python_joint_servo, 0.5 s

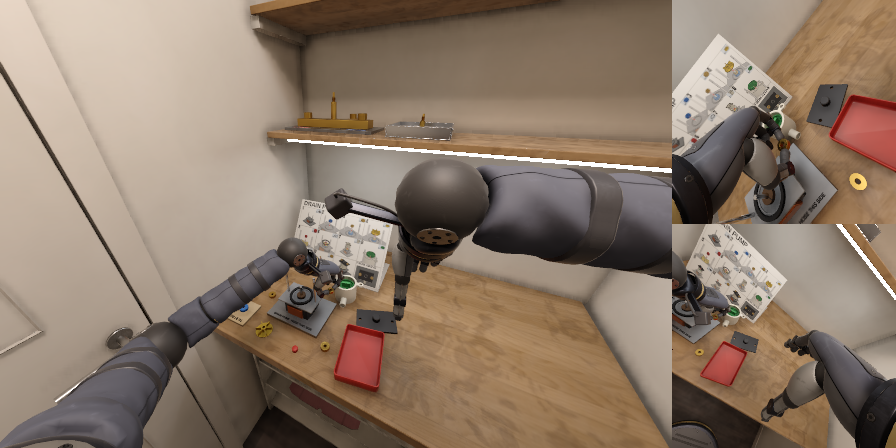R joints 116 15 -84 111 81 -96 95, 440 35 383, 0 0 -100, 100 0 0, 96, tips 15 -12 123, 21 106 124, 4 106 125, -13 107 122, -28 104 102. L joints 42 44 -36 97 54 -72 8, 597 243 137, 0 0 -100, -91 42 0, 6, tips 17 -33 106, 18 -63 108, 7 -45 63, -10 -42 56, -22 -42 51. Torso joints 774. Base. Camera 135 34 653, 81 33 -48, 38 -93 0
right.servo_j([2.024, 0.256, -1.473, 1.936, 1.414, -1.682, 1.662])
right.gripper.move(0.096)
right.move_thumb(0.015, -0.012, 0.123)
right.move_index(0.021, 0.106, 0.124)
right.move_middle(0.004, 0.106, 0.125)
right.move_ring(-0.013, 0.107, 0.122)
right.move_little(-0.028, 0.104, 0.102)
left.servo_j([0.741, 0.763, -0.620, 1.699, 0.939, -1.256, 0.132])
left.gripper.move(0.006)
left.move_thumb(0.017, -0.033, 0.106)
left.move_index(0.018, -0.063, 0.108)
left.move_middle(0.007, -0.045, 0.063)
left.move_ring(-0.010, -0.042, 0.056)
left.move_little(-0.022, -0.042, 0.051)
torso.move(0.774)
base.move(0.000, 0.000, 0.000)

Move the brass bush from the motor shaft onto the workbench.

right.servo_j([2.023, 0.255, -1.474, 1.938, 1.412, -1.681, 1.665])
left.servo_j([0.594, 0.660, -0.711, 1.601, 0.701, -1.057, 0.261])
left.gripper.move(0.000)
left.move_thumb(0.018, -0.039, 0.104)
left.move_index(0.018, -0.057, 0.105)
left.move_ring(-0.011, -0.042, 0.056)
left.move_little(-0.021, -0.041, 0.051)
torso.move(0.775)
